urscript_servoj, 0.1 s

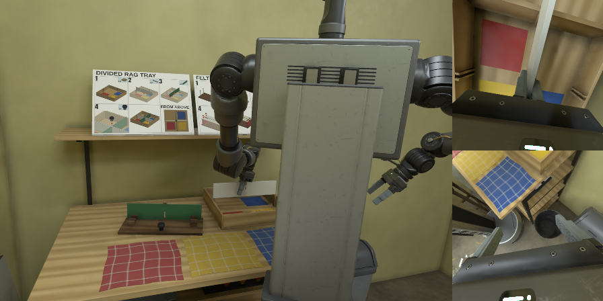R joints 53 60 -82 105 -45 9 38, 425 -256 207, 2 65 -76, 100 -3 0, 110. L joints 29 7 -16 65 12 -101 119, 557 302 102, -13 21 -97, 86 51 0, 5. Torso joints 933. Base. Camera -790 65 614, 95 22 -22, 23 -97 4
servoj([0.9320, 1.0520, -1.4263, 1.8370, -0.7870, 0.1491, 0.6639]) # right
rq_move(0) # right
servoj([0.4977, 0.1171, -0.2745, 1.1406, 0.2035, -1.7708, 2.0691]) # left
rq_move(242) # left
set_torso([0.933])
set_base([0.000, 0.000, 0.0000])

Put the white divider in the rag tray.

servoj([0.9314, 1.0534, -1.4260, 1.8408, -0.7862, 0.1474, 0.6649]) # right
servoj([0.5228, 0.1067, -0.2644, 1.0975, 0.2048, -1.7481, 2.0670]) # left
rq_move(255) # left
set_base([0.000, 0.000, -0.0003])
